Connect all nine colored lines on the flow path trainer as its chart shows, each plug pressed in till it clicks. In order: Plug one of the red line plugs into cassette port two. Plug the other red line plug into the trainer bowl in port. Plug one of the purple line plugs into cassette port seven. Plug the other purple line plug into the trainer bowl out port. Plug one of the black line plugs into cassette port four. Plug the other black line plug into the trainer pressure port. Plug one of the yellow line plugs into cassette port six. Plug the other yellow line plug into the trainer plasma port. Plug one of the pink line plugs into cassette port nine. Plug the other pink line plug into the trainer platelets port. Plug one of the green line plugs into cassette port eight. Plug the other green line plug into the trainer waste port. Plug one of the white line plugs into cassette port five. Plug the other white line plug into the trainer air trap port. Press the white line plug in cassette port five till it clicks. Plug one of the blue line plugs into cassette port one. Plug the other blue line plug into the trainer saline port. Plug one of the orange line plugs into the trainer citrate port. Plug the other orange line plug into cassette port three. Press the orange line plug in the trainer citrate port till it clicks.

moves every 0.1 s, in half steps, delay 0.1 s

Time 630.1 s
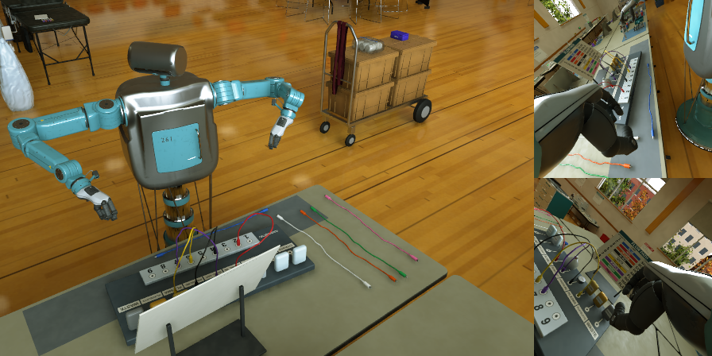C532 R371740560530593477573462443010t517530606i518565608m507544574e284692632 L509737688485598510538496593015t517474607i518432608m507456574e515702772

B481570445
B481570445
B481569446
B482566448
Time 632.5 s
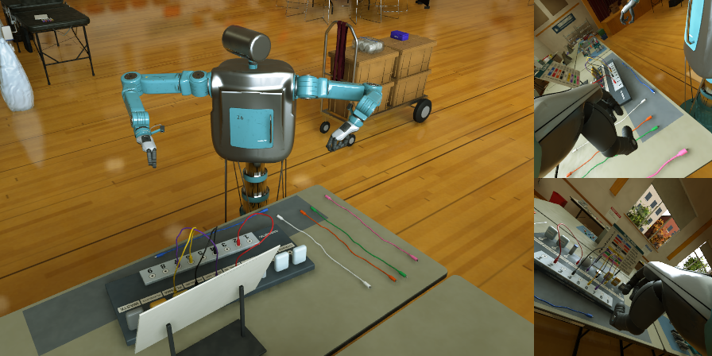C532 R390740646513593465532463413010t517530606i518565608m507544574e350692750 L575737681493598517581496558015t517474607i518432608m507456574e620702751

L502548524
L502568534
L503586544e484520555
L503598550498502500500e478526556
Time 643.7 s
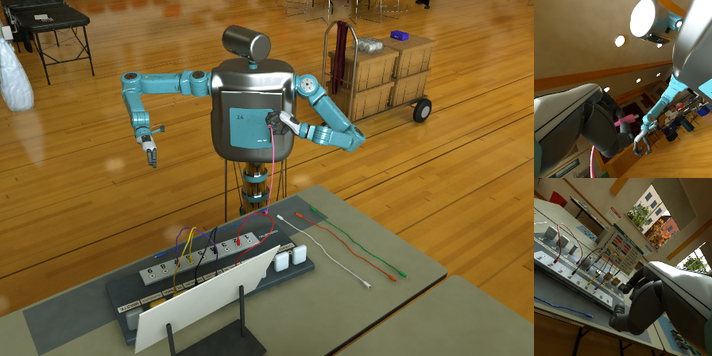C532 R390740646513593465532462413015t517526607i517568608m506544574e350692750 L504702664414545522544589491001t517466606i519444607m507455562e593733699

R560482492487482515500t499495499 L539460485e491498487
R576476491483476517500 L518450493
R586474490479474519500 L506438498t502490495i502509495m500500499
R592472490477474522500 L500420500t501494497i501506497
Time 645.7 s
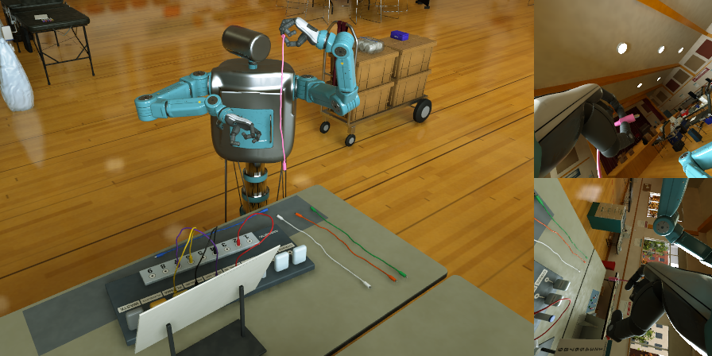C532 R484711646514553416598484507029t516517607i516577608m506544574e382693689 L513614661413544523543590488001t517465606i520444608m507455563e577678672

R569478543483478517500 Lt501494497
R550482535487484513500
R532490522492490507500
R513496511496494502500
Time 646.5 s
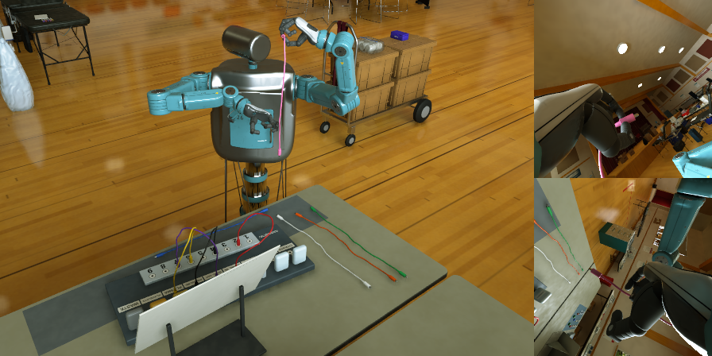C532 R501706656524543413597500526029t516517607i516577608m506544574e395684682 L513614661413544523543590489002t518466607i519444608m507455562e577678672

hold
hold
Re504524498
Re510564495
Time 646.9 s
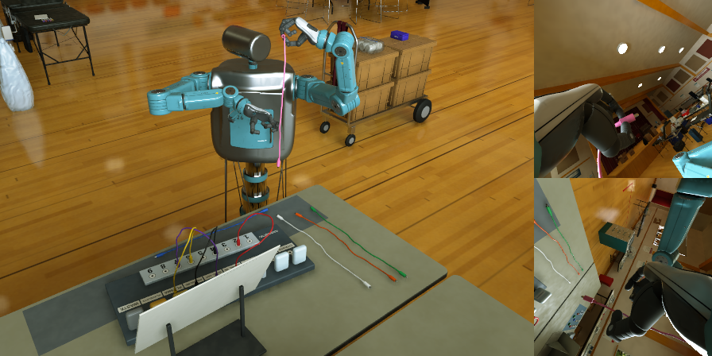C532 R501705656524543413597500526029t516517607i516577608m506544574e395684682 L513614661413544523543590489002t518466607i519444608m507455562e577678672

Re514590495
Re522598498
Re530598502
Re537598508 L500500500
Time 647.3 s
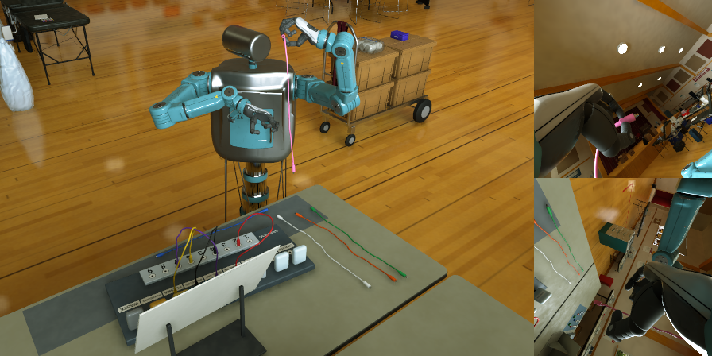C532 R501706656524543413596500526029t516517607i516577608m506544574e398700681 L513614661413544523543590489002t518466607i519444608m507455562e577678672

Re545596513
Re553594518
Re562590524
Re570586529
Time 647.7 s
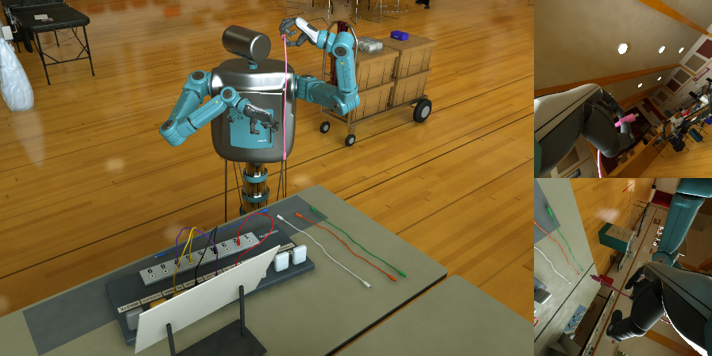C532 R501705656524543413596500527029t516517607i516577608m506544574e407720684 L513614661413544523543590489002t518466607i519444608m507455562e577678672

Re577578535
Re583570538
Re589562544
Re593554548
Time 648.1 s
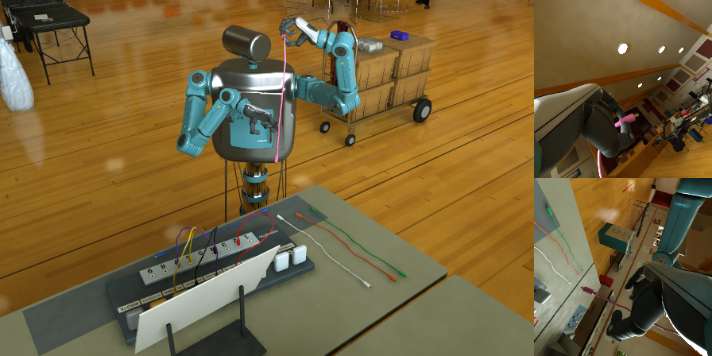C532 R501705656524543413596500527029t516517607i516577608m506544574e422737691 L513614661413544523543590489002t518466607i519444608m507455562e577678672

Re596542552
R500500500e571524539
Re533508520
hold
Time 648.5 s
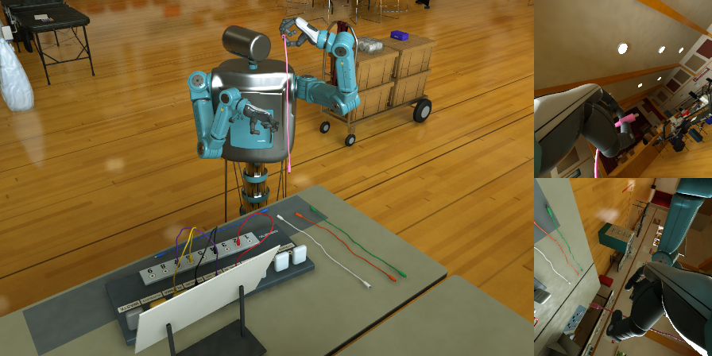C532 R501706656524543413596500527029t516517607i516577608m506544574e440746701 L513614661413544523543590489002t518466607i519444608m507455562e577678672

hold
hold
hold
hold
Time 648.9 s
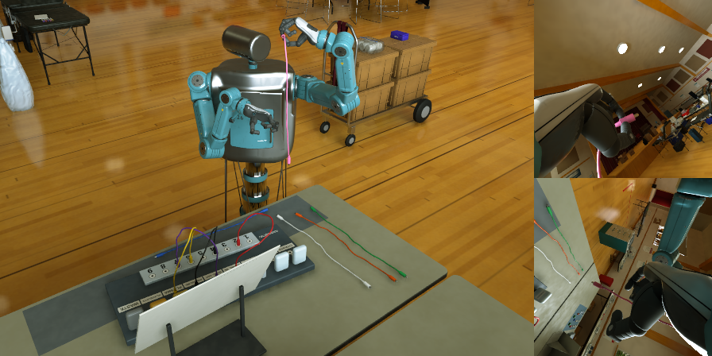C532 R501706656524543413597500526029t516517607i516577608m506544574e441746701 L513614661413544523543590489002t518466607i519444608m507455562e577678672

hold
hold
hold
hold
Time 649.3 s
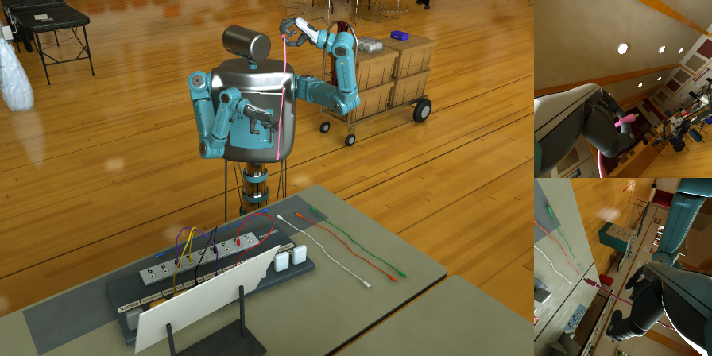C532 R501706656524543413597500526029t516517607i516577608m506544574e441746701 L513614661413544523543590489002t518466607i519444608m507455562e577678672

hold
hold
hold
hold
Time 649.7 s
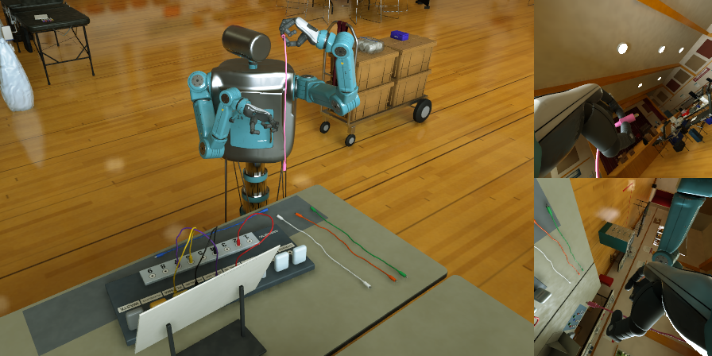C532 R501706656524543413597500526029t516517607i516577608m506544574e441746701 L513614661413544523543590489002t518466607i519444608m507455562e577678672

hold
hold
hold
hold
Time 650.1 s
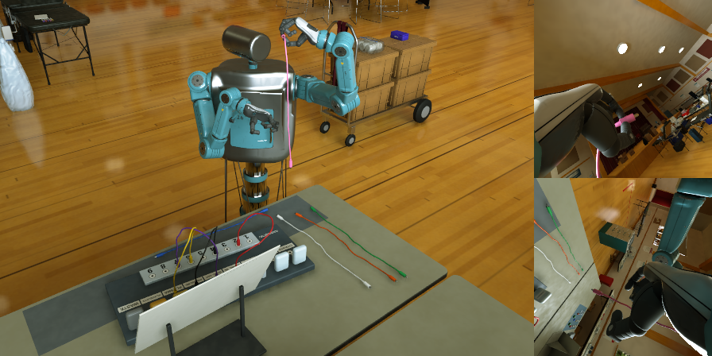C532 R501706656524543413597500526029t516517607i516577608m506544574e441746701 L513614661413544523543590489002t518466607i519444608m507455562e577678672

hold
hold
hold
hold
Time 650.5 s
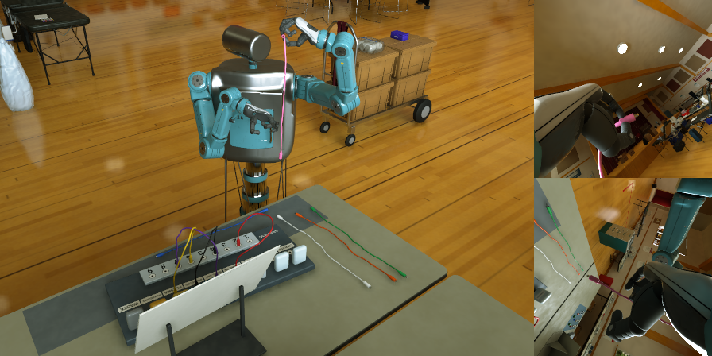C532 R501706656524543413597500526029t516517607i516577608m506544574e441746701 L513614661413544523543590489002t518466607i519444608m507455562e577678672

hold
hold
hold
hold
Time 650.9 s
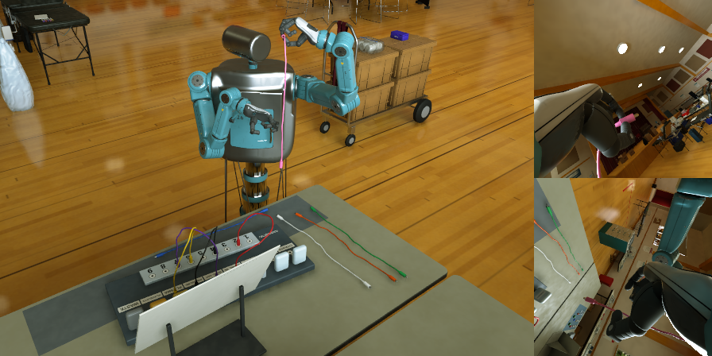C532 R501706656524543413597500526029t516517607i516577608m506544574e441746701 L513614661413544523543590489002t518466607i519444608m507455562e577678672

hold
hold
hold
hold
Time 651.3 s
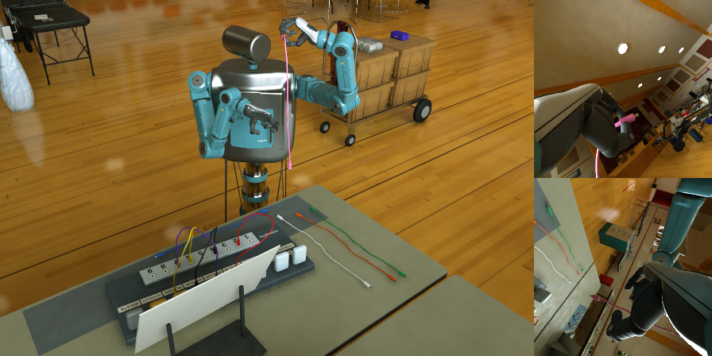C532 R501706656524543413597500526029t516517607i516577608m506544574e441746701 L513614661413544523543590489002t518466607i519444608m507455562e577678672

hold
hold
hold
hold
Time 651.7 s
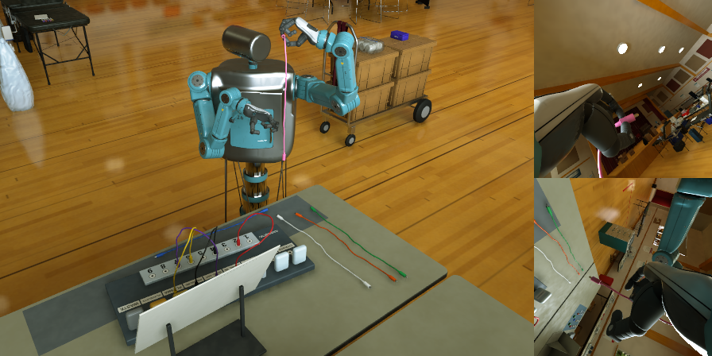C532 R501706656524543413597500526029t516517607i516577608m506544574e441746701 L513614661413544523543590489002t518466607i519444608m507455562e577678672

hold
hold
hold
hold
